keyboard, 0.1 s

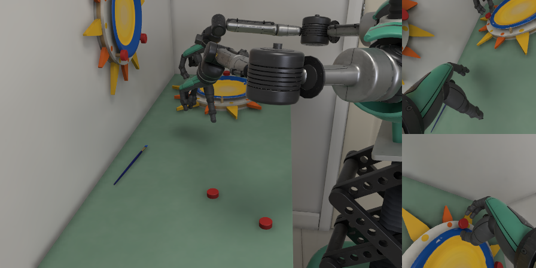R -45 523 1479, 0 100 1, -86 0 52, 40, tips 15 19 124, 24 74 125, 6 74 125, -10 40 64, -21 39 57. L -15 499 1102, 1 100 0, 62 -1 -79, 96, tips 15 12 123, 24 -106 124, 6 -106 125, -9 -40 66, -21 -39 60. Base. Camera 603, -1 46 89, 100 3 0

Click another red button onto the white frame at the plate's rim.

R> d6 f1 s4
